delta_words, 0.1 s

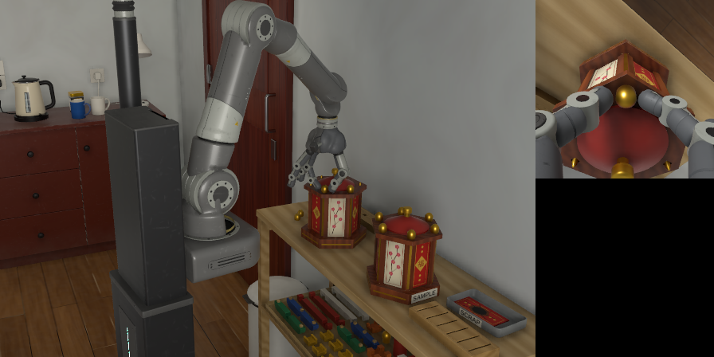R 168 629 1757, 0 100 0, -86 0 51, 24, tips 0 -24 175, 30 97 175, 0 24 177, -30 97 175. Base. Camera 826, 0 33 94, 100 0 0

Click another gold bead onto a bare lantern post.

R up 3 open 16t500491500i500520488m500507501r500520488 B500500500
